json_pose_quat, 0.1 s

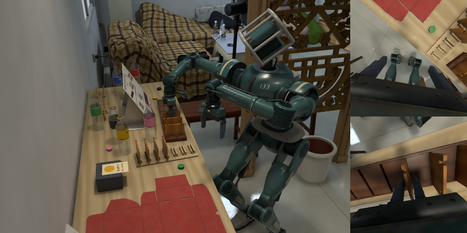R 323 -414 73, 0 0 -100, 49 87 0, 22. L 413 25 206, 0 0 -100, 0 -100 0, 110. Base. Camera 1281 943 971, -51 -71 -48, -80 61 -4
{"right": {"position": [0.323, -0.414, 0.073], "rotation": [0.000, -0.255, -0.967, 0.001], "gripper": 0.022}, "left": {"position": [0.413, 0.025, 0.206], "rotation": [0.000, 1.000, 0.001, 0.000], "gripper": 0.110}, "base": [0.000, 0.000, 0.000]}

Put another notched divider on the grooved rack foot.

{"right": {"position": [0.323, -0.414, 0.075]}}
